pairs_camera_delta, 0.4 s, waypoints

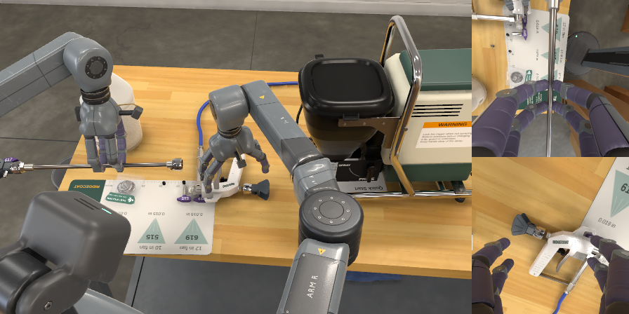R -4 42 1335, 6 61 79, -93 31 -17, 145, tips 22 -82 175, 22 82 176, -22 81 176, -22 -82 176. L -295 15 1161, 2 80 60, 0 60 -80, 3, tips 22 11 175, 22 -11 175, -22 -11 174, -22 11 175. Camera 1090, -2 -67 -74

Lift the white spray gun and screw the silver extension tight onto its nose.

R: position x=-36 y=-22 z=+29 rotation rx=+2.4 ry=+7.7 rz=+16.7 grip=-1 index index_x=+0 index_y=+1 index_z=+0 middle middle_x=+0 middle_y=+0 middle_z=+0 ring ring_x=+0 ring_y=+0 ring_z=+0 | L: position x=+0 y=-2 z=-1 rotation rx=-0.2 ry=-0.4 rz=-0.2 grip=-3 thumb thumb_x=+0 thumb_y=-29 thumb_z=-16 index index_x=+1 index_y=+41 index_z=-24 middle middle_x=+1 middle_y=+44 middle_z=-33 ring ring_x=+1 ring_y=-40 ring_z=-26
